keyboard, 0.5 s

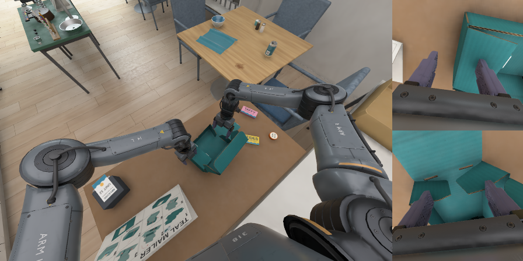R 151 722 327, -7 96 -27, 71 -14 -69, 92. L -36 702 165, 15 98 -11, 68 -2 74, 68. Base. Camera 807, 0 91 42, 100 0 0

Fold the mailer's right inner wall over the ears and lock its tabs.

R> a4 f2 w4 i1 j3 x12 L> a2 r12 s2 z2
